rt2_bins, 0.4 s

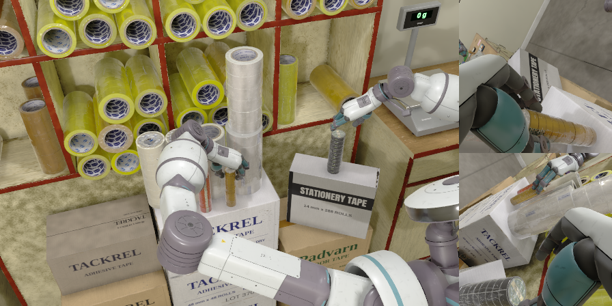R 764 -57 1112, 46 7 -88, -3 100 6, 45, tips 21 13 153, 22 102 154, 8 54 93. L 748 380 1020, 34 -14 -93, 35 94 -1, 35, tips 22 -29 154, 30 -85 155, 5 -84 155. Camera -419 690 2122, 74 -20 -64, -29 -96 -4

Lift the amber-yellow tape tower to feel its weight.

0 128 128 128 128 128 128 159 128 128 128 128 128 128 128 128 128 128 128 139 128 128 128 214 128 127 128 128 130 127 129 130 128
